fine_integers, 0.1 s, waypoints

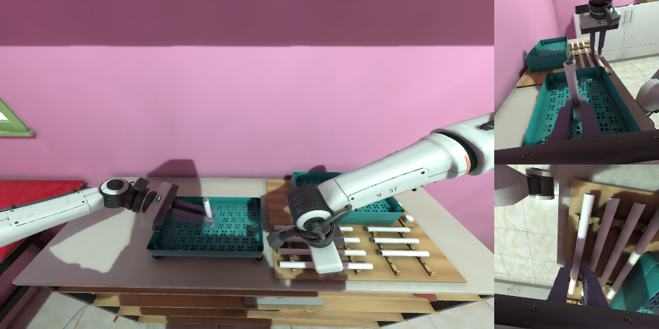R 325 -212 46, -1 -42 -91, 100 -2 0, 21. L 437 112 76, -1 -91 -42, -100 2 0, 13. Base. Head 0 40. Camera 155 0 519, 77 0 -64, 0 -100 0
32484,-21211,4607,19992,19705,-4432,2123,43696,11214,7631,15066,-15315,9622,1340,0,0,0,11,6910

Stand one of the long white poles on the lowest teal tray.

32491,-21198,3103,20005,19748,-4397,2123,43655,11255,7115,15073,-15317,9615,25,-23,-5,-8,14,6910
